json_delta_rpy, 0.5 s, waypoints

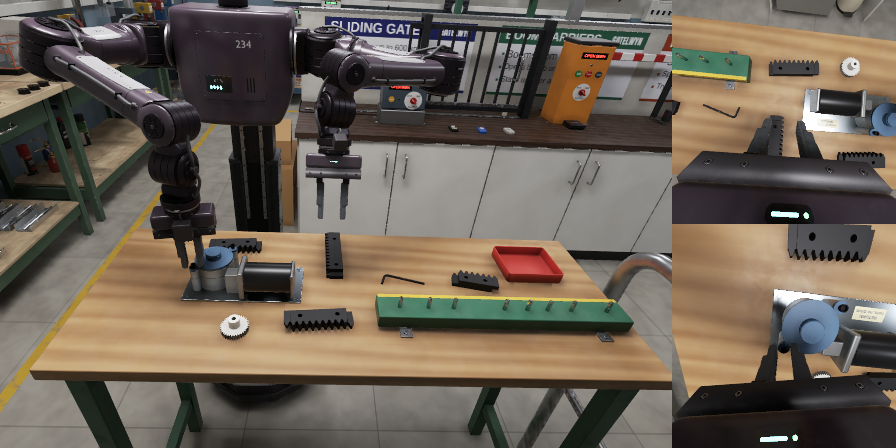R 511 -30 81, 0 0 -100, -20 98 0, 19. L 449 251 167, 38 0 -93, 0 -100 1, 35. Base. Camera 1147 228 587, -84 4 -54, 2 100 5

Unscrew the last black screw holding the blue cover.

{"right": {"position": {"x": 0.1, "y": 0.0, "z": -0.6}, "rotation": {"roll": 0.0, "pitch": 0.0, "yaw": -7.7}, "grip": 0.03}, "left": {"position": {"x": 0.2, "y": -0.1, "z": 0.0}, "rotation": {"roll": 0.1, "pitch": 0.0, "yaw": 0.0}}, "base": {"forward": -0.1, "left": 0.1, "turn_left": 0.0}}
